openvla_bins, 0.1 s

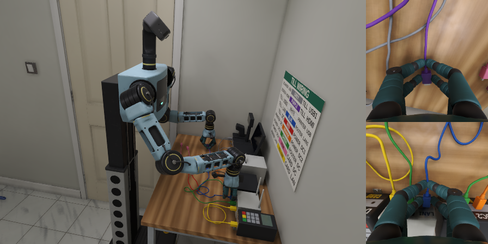R 216 353 1074, -5 91 41, 10 -40 91, 0, tips 19 -4 131, 19 5 131, -19 13 131, -19 -14 130. L 167 164 1529, -3 91 42, -99 1 -11, 0, tips 19 4 129, 19 -10 129, -19 -16 129, -19 15 129. Base. Camera 798, 6 -91 -41

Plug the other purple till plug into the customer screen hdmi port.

128 128 128 128 128 128 0 128 128 128 128 128 128 128 128 128 128 128 128 130 116 121 128 133 123 0 128 128 128 128 128 128 128 128 128 128 128 128 128 128 128
